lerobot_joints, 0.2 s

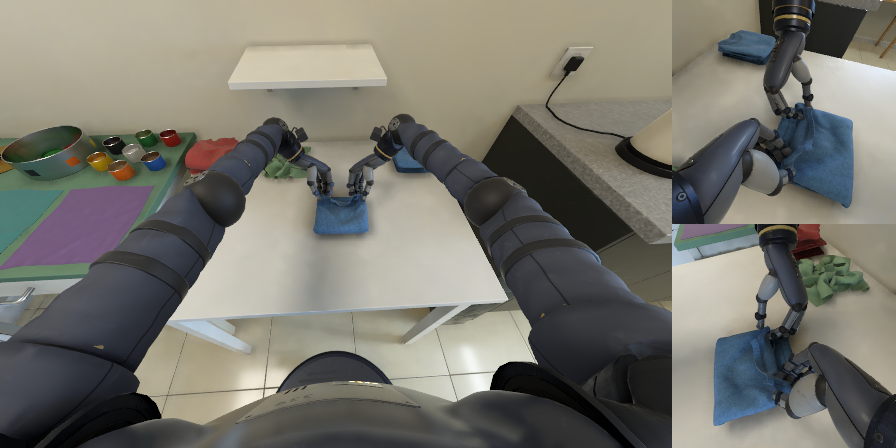R joints 71 18 -66 41 98 -85 -18, 605 -110 45, -61 11 -79, 57 74 -34, 15, tips 15 33 124, 21 62 125, 4 64 125, -13 64 123, -28 67 110. L joints 77 -5 -71 10 106 -85 -32, 613 3 47, -62 -11 -78, -50 82 28, 15, tips 15 -33 124, 21 -62 126, 4 -63 125, -13 -64 123, -28 -65 110. Torso joints 627. Base. Camera 124 -5 550, 60 -4 -80, -7 -100 0
{"right_j1.pos": 70.8, "right_j2.pos": 17.6, "right_j3.pos": -66.4, "right_j4.pos": 41.1, "right_j5.pos": 98.3, "right_j6.pos": -84.8, "right_j7.pos": -18.1, "right_grip.pos": 15, "right_thumb_x.pos": 14.9, "right_thumb_y.pos": 33.4, "right_thumb_z.pos": 123.9, "right_index_x.pos": 21.2, "right_index_y.pos": 62.2, "right_index_z.pos": 125.3, "right_middle_x.pos": 4.3, "right_middle_y.pos": 64.2, "right_middle_z.pos": 124.9, "right_ring_x.pos": -12.9, "right_ring_y.pos": 63.9, "right_ring_z.pos": 122.6, "right_little_x.pos": -28.3, "right_little_y.pos": 66.8, "right_little_z.pos": 109.9, "left_j1.pos": 76.8, "left_j2.pos": -5.0, "left_j3.pos": -71.4, "left_j4.pos": 9.8, "left_j5.pos": 106.2, "left_j6.pos": -84.6, "left_j7.pos": -32.2, "left_grip.pos": 16, "left_thumb_x.pos": 15.2, "left_thumb_y.pos": -32.7, "left_thumb_z.pos": 123.5, "left_index_x.pos": 21.0, "left_index_y.pos": -62.4, "left_index_z.pos": 125.7, "left_middle_x.pos": 4.4, "left_middle_y.pos": -63.4, "left_middle_z.pos": 125.0, "left_ring_x.pos": -12.6, "left_ring_y.pos": -64.2, "left_ring_z.pos": 122.6, "left_little_x.pos": -28.5, "left_little_y.pos": -64.6, "left_little_z.pos": 109.8, "t1.pos": 627.2, "forward.pos": 0.0, "left.pos": 0.0, "turn_left.pos": 0.0}

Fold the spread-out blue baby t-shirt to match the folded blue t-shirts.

{"right_j1.pos": 70.8, "right_j2.pos": 17.6, "right_j3.pos": -66.4, "right_j4.pos": 41.0, "right_j5.pos": 98.3, "right_j6.pos": -84.8, "right_j7.pos": -18.2, "right_grip.pos": 29, "right_thumb_x.pos": 14.9, "right_thumb_y.pos": 25.6, "right_thumb_z.pos": 124.3, "right_index_x.pos": 21.0, "right_index_y.pos": 68.4, "right_index_z.pos": 125.0, "right_middle_x.pos": 4.2, "right_middle_y.pos": 68.0, "right_middle_z.pos": 125.3, "right_ring_x.pos": -12.1, "right_ring_y.pos": 67.1, "right_ring_z.pos": 122.0, "right_little_x.pos": -27.7, "right_little_y.pos": 69.3, "right_little_z.pos": 109.3, "left_j1.pos": 76.7, "left_j2.pos": -4.9, "left_j3.pos": -71.3, "left_j4.pos": 10.1, "left_j5.pos": 106.2, "left_j6.pos": -84.5, "left_j7.pos": -32.1, "left_grip.pos": 29, "left_thumb_x.pos": 14.5, "left_thumb_y.pos": -24.7, "left_thumb_z.pos": 123.9, "left_index_x.pos": 21.0, "left_index_y.pos": -67.6, "left_index_z.pos": 125.0, "left_middle_x.pos": 4.0, "left_middle_y.pos": -68.3, "left_middle_z.pos": 125.0, "left_ring_x.pos": -12.3, "left_ring_y.pos": -67.4, "left_ring_z.pos": 122.0, "left_little_x.pos": -27.9, "left_little_y.pos": -69.6, "left_little_z.pos": 109.2, "t1.pos": 627.3, "forward.pos": 0.0, "left.pos": 0.0, "turn_left.pos": 0.0}
